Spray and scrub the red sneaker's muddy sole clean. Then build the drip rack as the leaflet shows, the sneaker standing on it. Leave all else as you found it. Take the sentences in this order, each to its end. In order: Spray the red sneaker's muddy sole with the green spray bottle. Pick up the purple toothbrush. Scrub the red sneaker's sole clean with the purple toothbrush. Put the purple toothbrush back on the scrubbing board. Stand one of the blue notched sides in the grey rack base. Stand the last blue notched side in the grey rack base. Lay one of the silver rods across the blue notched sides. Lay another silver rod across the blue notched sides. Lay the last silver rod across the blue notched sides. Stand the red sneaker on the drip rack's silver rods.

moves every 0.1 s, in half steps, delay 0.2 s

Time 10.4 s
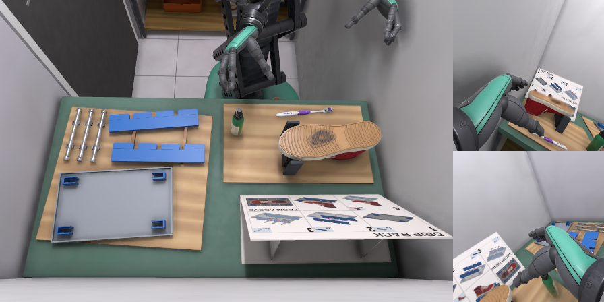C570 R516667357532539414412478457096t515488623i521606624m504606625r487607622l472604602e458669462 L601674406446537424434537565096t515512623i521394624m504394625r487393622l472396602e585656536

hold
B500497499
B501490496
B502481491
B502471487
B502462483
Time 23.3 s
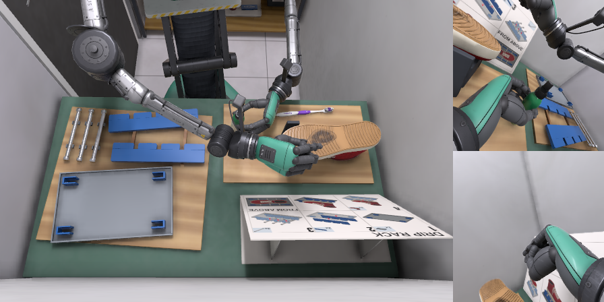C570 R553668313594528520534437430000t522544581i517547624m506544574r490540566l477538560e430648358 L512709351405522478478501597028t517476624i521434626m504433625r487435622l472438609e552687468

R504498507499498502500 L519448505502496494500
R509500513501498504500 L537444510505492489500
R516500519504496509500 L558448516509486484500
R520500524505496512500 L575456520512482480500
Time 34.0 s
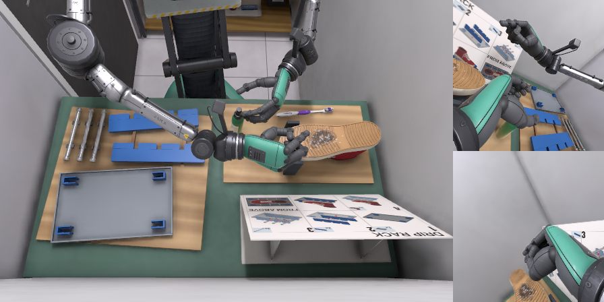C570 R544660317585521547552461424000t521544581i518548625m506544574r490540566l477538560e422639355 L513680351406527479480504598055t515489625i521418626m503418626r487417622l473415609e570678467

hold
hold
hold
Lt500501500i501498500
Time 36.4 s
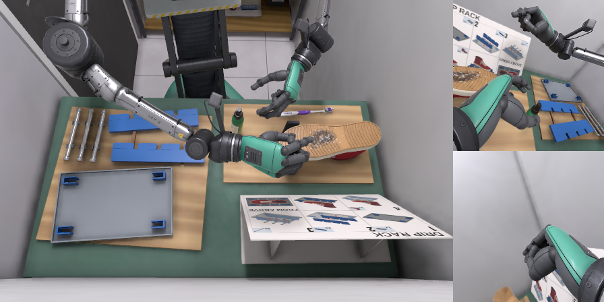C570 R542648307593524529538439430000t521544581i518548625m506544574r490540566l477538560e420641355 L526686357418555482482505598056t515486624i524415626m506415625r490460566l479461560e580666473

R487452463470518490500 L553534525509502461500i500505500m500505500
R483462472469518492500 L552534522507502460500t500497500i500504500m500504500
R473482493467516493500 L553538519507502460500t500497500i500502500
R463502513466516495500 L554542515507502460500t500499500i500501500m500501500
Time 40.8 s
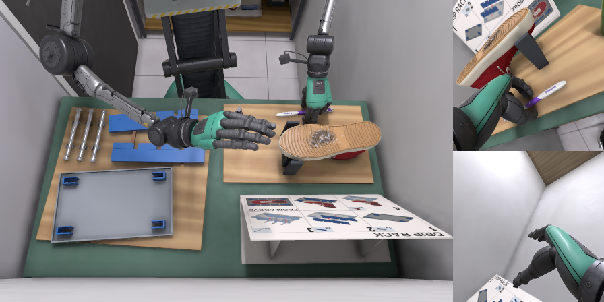C570 R517645308595514473513401492096t515488623i521602625m504606625r488607622l472604602e402665371 L566725368502600499490501599033t515478625i524430626m506430625r490460567l479461560e585661473

Li500506500m500505500
Lt500491499i500507499m500505500
Lt500491499i500509499m500505500
Lt500491499m500505500
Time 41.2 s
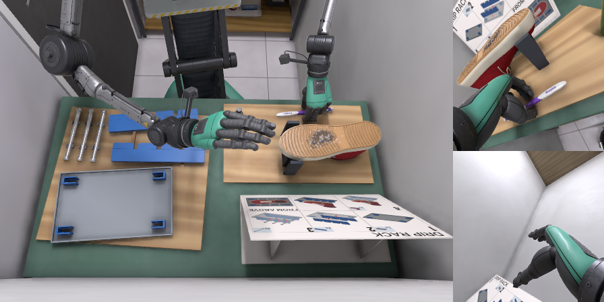C570 R517645308595514473513401492096t515488623i521602625m504606625r488607622l472604602e402665371 L566725368502600499490501599026t515475625i524432626m506436625r490460567l479461560e585661473

Li500506500m500505500
Lt501492499i500505500m500505500
Lt501491499i500505500m500505500
Li500506500m500505500
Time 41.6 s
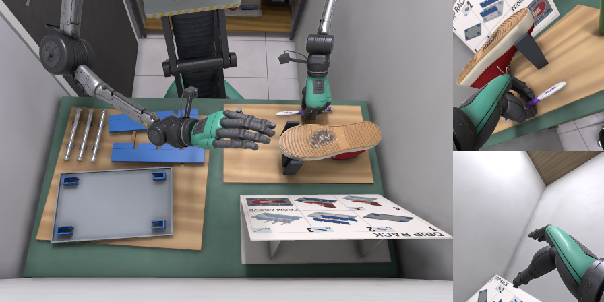C570 R517645309595514473513401492096t515488623i521602625m504606625r488607622l472604602e402665371 L566725369501600500490500599014t514472625i524443626m506443626r490460567l479461560e585660473

Lt501490499i500506500m500506500
Lt501489499
Lt501490498i499503499m500502499r500500499
Lt502481494i498505497m500504496r500500498l500500498
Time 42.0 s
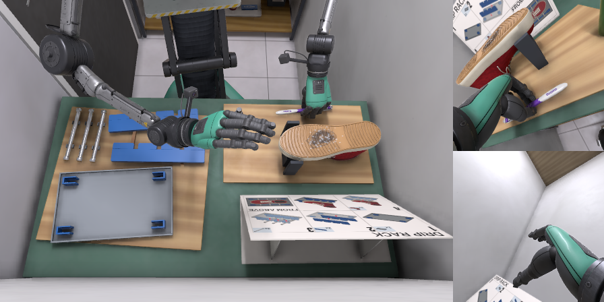C570 R517645309595514473513401492096t515488623i521602625m504606625r488607622l472604602e402665371 L566725369501600500490500599009t514471626i524447626m506447626r490460567l479461560e585660473

Lt503473491i498508496m499508495r500500497l500500497
Lt503470489i498509496m499509495r500500497l501500497
Li498509497r500500497l501500497
Lr500500497
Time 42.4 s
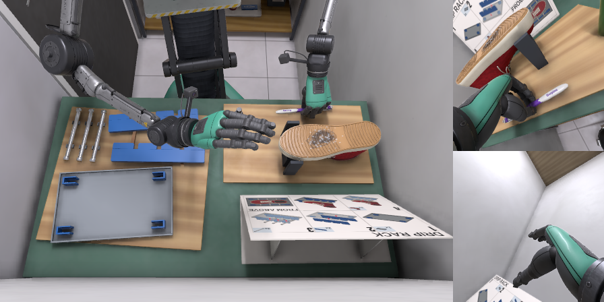C570 R517645309595514473513401492096t515488623i521602625m504606625r488607622l472604602e402665371 L566725369501600501490500599006t514470626i524448625m506448625r490460564l479461557e585660473

Li497510496r500500497l500500498
Lm500509495r500500497l500500498
hold
Rt500502501i501500500m500498500r500498500l500499501 Lr500499497l500499498
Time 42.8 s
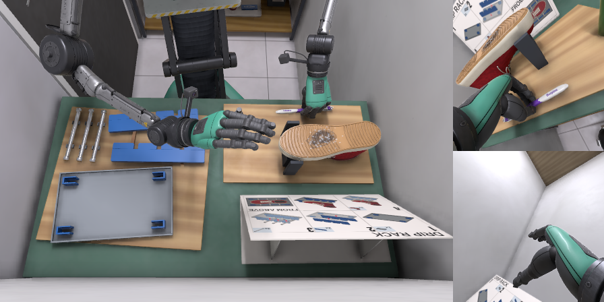C570 R517645309595514473513401492096t515488623i521602625m504606625r488607622l472604602e402665371 L566725369501600500490500599006t514469625i523448625m506448625r490460561l479461555e585660473

Rt500507501i500494500m500492500r500492500l501495503 L502504499
Rt500512501i500490500m500488500r500488500l501492505 L502500499
Rt500514501m500488500r500489500 L502488501r500499498l500499498
Ri500491500m500488500r500488500l500493503 L502472507
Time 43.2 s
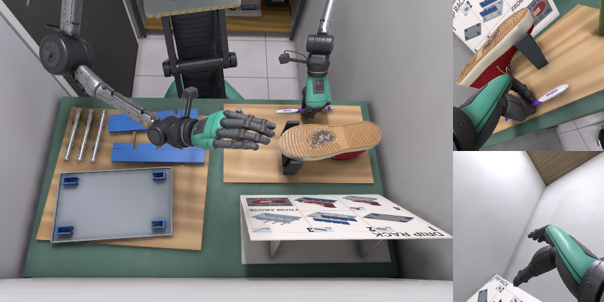C570 R517645308595514473513401492085t514495624i521594626m504597625r488597622l472599605e402665371 L566725369501600500490500599006t514468625i524448626m508448625r490459558l479460553e585660473

R499502502498502499500i500489500m500488500r500488500l500492503 L500456508498498501500
R501504504494502500500i500489500m500488500r500488500l500489502 L498444506497496503500t504474491m498511495r499498499l500499499
R503510505487506503500t500501498i500490500m500488500r500488500l500488501 L496434491494490507500
R505514505481508503500t500507499i500489500m500488500r500488500 L497426474491484512500
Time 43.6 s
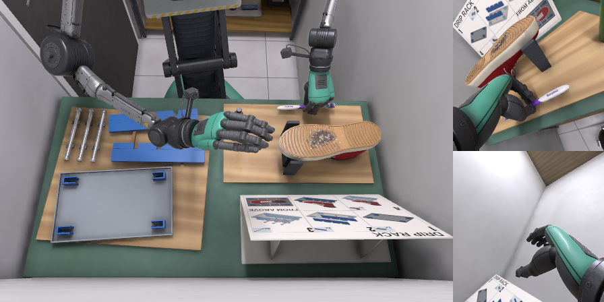C570 R518645309595514471513401495063t515504625i521582626m504582625r488583622l473585610e402666371 L566715370500600499488501599006t514468625i524448626m508447625r490458556l478458551e586657476

R506522508474512505500t500510500i500495500m500495500r500495500l500492499 L495420457487480517500e503510482
R508526510467514506500t500511500i500495500m500496500r500495500l500498499e509514511 L494416445484478521500e505514468
R509528511465514505500t500512500m500498500l500497500 L492414438482476522500m497512493e503522459
R509528511465514505500t500506499i500494499m500496499 L491416435481474524500
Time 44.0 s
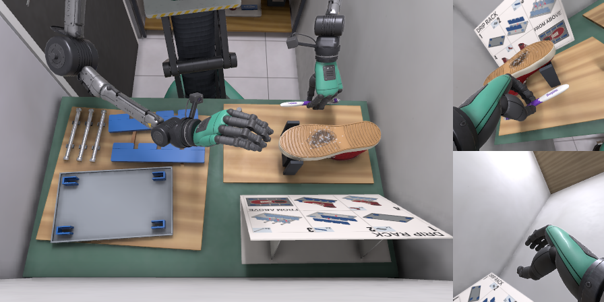C570 R519649310592511462516402511046t515513625i521575626m504574626r488575622l473576609e404669373 L565701362490599490475508596006t514468625i524447626m508447626r490457556l478458551e587659472

R508530510465514505500t500501500i500499500m500499500 L487422434481474524500
R508526510465514505500t500502500 L481430433481476524500
R508528510467516506500t501510499i500496500m500498500 L469444430479480523500i497512495m500511495
R508528510467514506500t500503500i500501500m500501500 L458456424477480523500
